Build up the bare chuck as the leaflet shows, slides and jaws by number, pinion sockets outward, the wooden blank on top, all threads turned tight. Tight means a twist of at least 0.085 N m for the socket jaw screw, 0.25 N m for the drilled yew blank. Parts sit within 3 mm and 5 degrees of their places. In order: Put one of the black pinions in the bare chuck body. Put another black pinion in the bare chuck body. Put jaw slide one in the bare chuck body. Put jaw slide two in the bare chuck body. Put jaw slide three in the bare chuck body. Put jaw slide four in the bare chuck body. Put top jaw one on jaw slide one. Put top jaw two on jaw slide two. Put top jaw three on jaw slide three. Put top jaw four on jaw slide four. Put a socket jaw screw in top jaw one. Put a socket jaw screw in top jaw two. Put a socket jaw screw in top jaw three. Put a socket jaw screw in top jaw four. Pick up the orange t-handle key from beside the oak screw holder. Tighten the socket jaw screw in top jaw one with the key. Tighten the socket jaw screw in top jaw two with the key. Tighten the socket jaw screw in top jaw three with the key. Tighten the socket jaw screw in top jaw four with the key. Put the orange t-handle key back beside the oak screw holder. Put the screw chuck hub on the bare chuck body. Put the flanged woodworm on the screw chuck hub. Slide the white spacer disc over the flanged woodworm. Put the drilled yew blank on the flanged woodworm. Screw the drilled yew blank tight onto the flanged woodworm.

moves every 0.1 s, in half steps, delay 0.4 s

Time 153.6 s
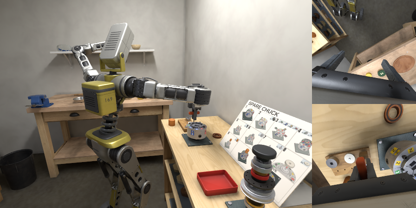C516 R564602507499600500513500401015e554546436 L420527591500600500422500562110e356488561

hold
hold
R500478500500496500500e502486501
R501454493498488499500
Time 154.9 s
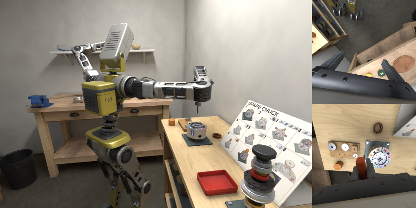C516 R566577492500600500545500411015e550539423 L420527591500600500422500562110e356489561

R506524466499480502500
R502518489
R500508497
hold
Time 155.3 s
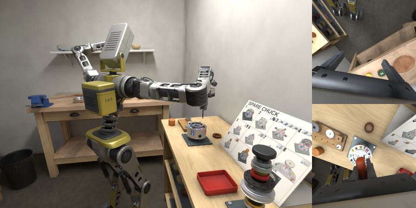C516 R569577469501600500574499433015e538537404 L420527591500600500422500562110e356489561

hold
R500518500501500498500
R500534500
R501532498
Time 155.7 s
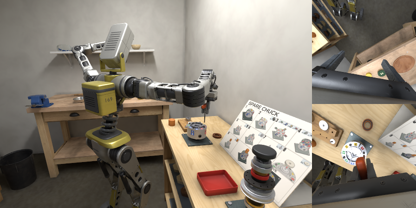C516 R569580466500600500578500438015e537537403 L420527591500600500422500562110e356489561

R501520498
R500514500
R500512500500508500500
R499512502502548501500
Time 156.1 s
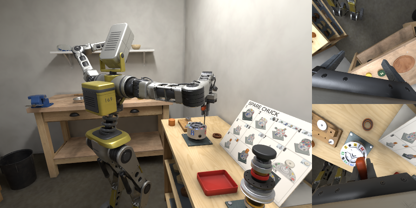C516 R569584466501600500578499438015e536537402 L420527591500600500422500562110e356489561

R499512502502594501500
R499512502502616501500
R497512500500622503500e503504500
R497512500502622504500e504508501
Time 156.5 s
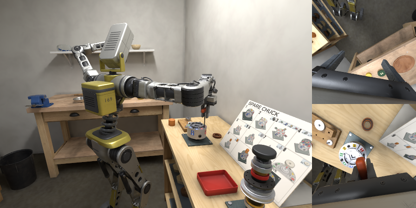C516 R569586466502600500577499436015e536537402 L419527591500600500422500562110e356489561

R496512502502622504500
R496512502503622503500
R496512502503622503500
R497512503503624503500
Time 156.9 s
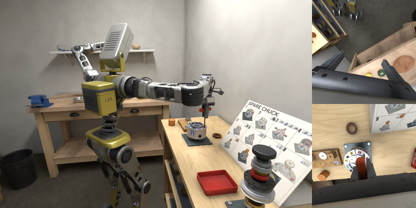C516 R569586466502600500501500400015e536538402 L420527591500600500422500562110e356489561

R497512503502624504500
R497512503502622504500
R497512503502622501500
R499512502502622501500
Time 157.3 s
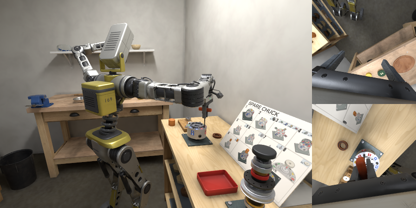C516 R569586466502600500431501428015e536537402 L419527591500600500422500562110e356489561

R499512502503622503500
R497512500503624503500e501504498
R497512500500624503500e501506498
R497512500502622504500e502504501
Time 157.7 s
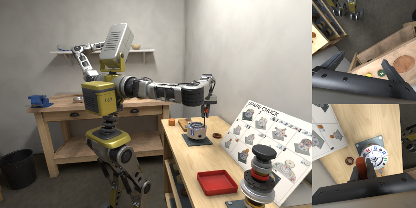C516 R569586466502600499402502519015e536537402 L419527591500600500422500562110e356489561

R497514500502622504500
R497514500502622504500
R497512500502614504500
R500498500502574501500
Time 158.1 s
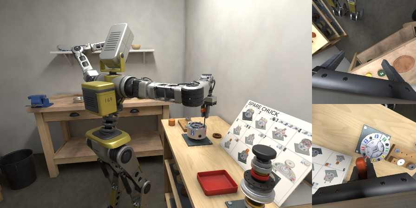C516 R569586466502600500443501582015e536537402 L420527591500600500422500562110e356489561

R500492500500522500500
R500488500500458500500
R500490500500410500500
R500494500499388502500
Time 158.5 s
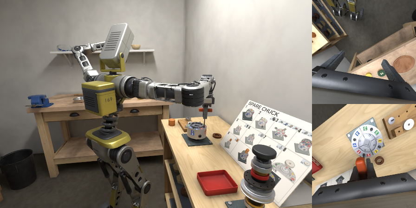C516 R569587466500600500526500597015e536537402 L420527591500600500422500562110e356489561

R500494500499384502500
R500494500500382500500
R498494499500382500500e501504498
R500494500498382499500
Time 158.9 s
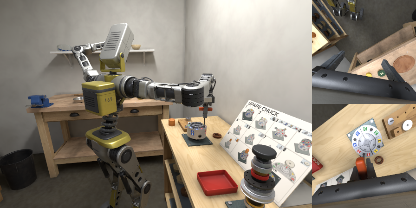C516 R569586466500600501506499600015e536537402 L420526591500600500422500562110e356489561

R502496501498382499500
R500496500500382500500
R498496499500382500500
R500494500500382500500
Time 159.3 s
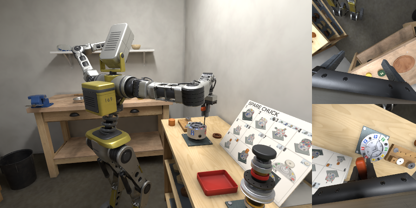C516 R569584466500600500421500562015e536537402 L420527591500600500422500562110e356489561

R500494500500382500500
R500494500500382500500
R501494498498382499500e503506500
R500496500498382499500
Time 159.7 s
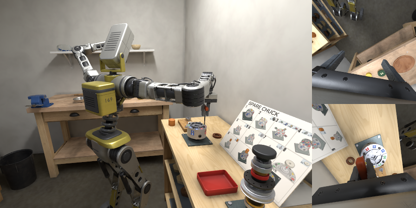C516 R569583466500600500400500491015e536537402 L420526591500600500422500562110e356489561

R502496501500382500500
R500494500500382500500
R500494500500382500500
R500494500500382500500
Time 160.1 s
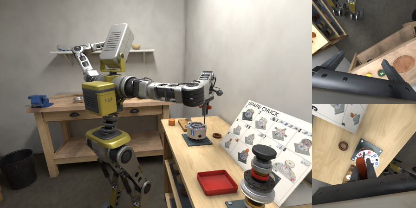C516 R569582466501600500451500413015e537538402 L420527591500600500422500562110e357489561

R500496500500390500500
R500498500500430500500
hold
R500500500500496500500
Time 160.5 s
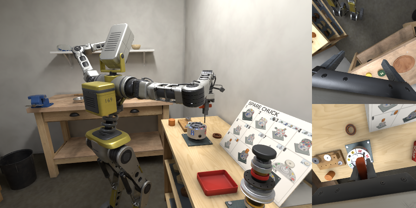C516 R569581466501600500523500403015e536537402 L420526591500600500422500562110e357489561

hold
hold
R498524499497500500500
R498544499
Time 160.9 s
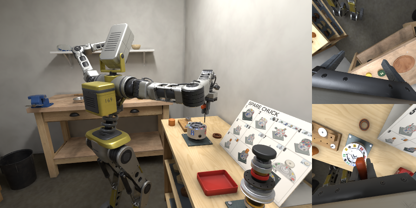C516 R569581466500600501569500427015e536537402 L420527591500600500422500562110e357489561

R498540499497500500500
R500522500498508499500
R500510500498550499500
R500506500500594500500
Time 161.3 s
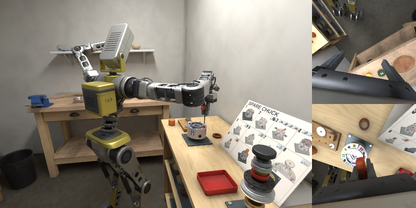C516 R569584466500600499569499428015e536537402 L420527591500600500422500562110e357489561

R500506500500618500500
R500506500501622498500
R500506500501622498500
R500506500500624500500
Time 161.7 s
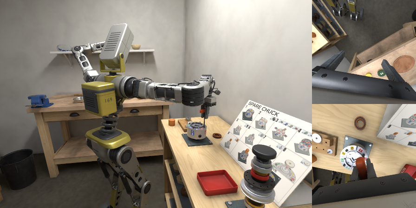C516 R569587466501600498550498414015e536537402 L419527591500600500422500562110e357489561

R500506500500624500500
R500506500500622500500
R500506500500622500500e501504498
R500506500500624500500
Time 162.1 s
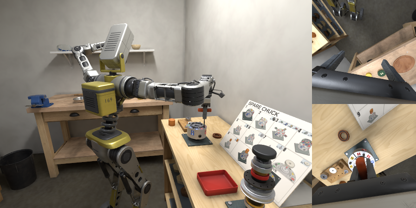C516 R569587466500600499466499406015e536536402 L420527591500600500422500562110e357489561

R500506500500624500500
R500506500500624500500
R500506500502622501500
R498506499502622501500
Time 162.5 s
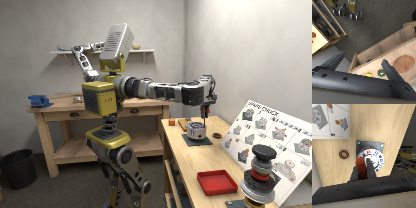C516 R569587466500600500406500467015e536536402 L420527591500600500422500562110e357489561

R498506499502624501500
R499506502499624502500e504506501
R499506502499622502500
R500506500502622501500
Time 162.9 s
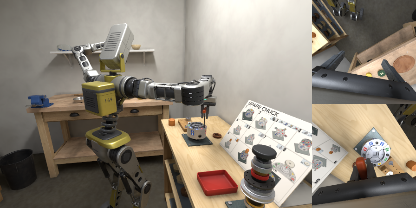C516 R569587466501600501421500561015e536536402 L420527591500600500422500562110e357489561

R498506499503622500500
R498506499502616501500
R499500502502574501500
R499492502500522503500
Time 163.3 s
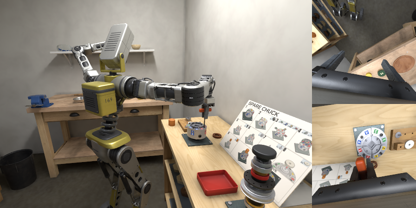C516 R569587466501600500487500599015e536537402 L420527591500600500422500562110e357489561

R499490502499458502500
R500490500500410500500
R500492500500388500500
R500494500500384500500e503506500
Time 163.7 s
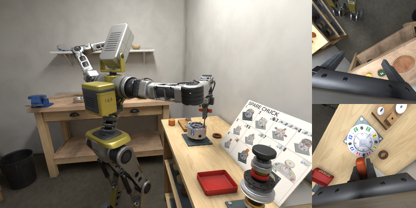C516 R569587466501600500549499587015e536536402 L420527591500600500422500562110e357489561

R500496500499382502500
R500494500499382502500
R498494499499382502500
R500494500500382500500
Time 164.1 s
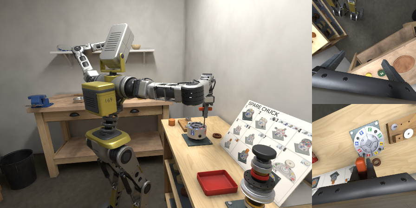C516 R569585466501600501488499599015e536536402 L420526591500600500422500562110e357489561

R500494500500382500500
R500496500500382500500
R498496499500382500500
R500494500500382500500
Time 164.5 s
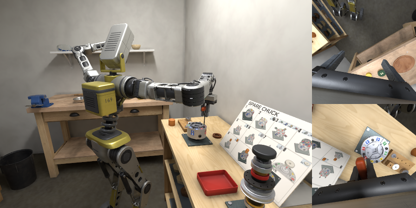C516 R569584466499600500417499556015e536537402 L420527591500600500422500562110e357489561

R500494500499382502500
R500496500499382502500
R500496500500382500500e504506501
R500494500500382500500
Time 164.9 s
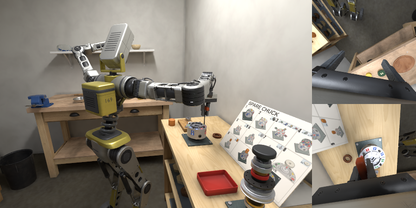C516 R569583466500600500407500463015e536536402 L420527591500600500422500562110e357489561

R500494500500382500500
R501494498499382502500
R501494498499382502500
R500496500500390500500
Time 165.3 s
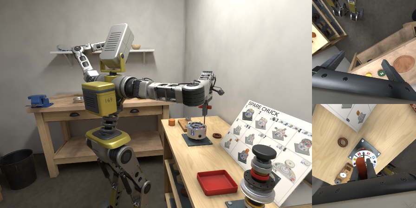C516 R569582466500600499467499406015e537537403 L420527591500600500422500562110e357489561

R500498500500430500500
R500498500500474500500
hold
hold
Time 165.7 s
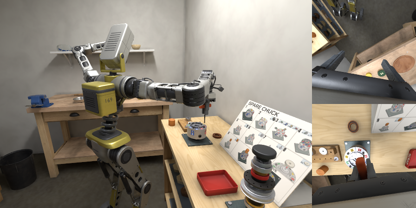C516 R569581466500600498540498408015e537537403 L420527591500600500422500562110e357489561

R500524500502500501500
R500544500
R500540500
R500522500500508500500
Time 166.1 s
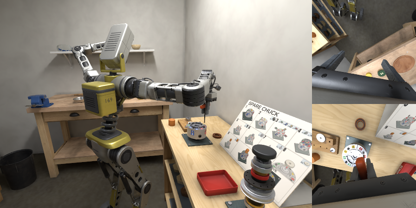C516 R569581466501600498558498419015e537537403 L420527591500600500422500562110e357489561

R500510500500548500500
R500506500500594500500
R499506502500618500500
R499506502500622500500e501504498
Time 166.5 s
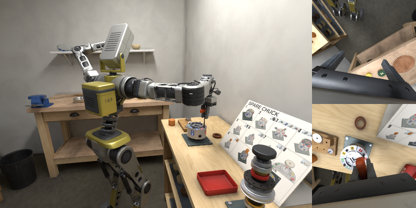C516 R569587466500600499558499418015e536537402 L420527591500600500422500562110e357489561

R499506502502622501500
R500506500502624501500
R499506502500624503500
R499506502500624503500
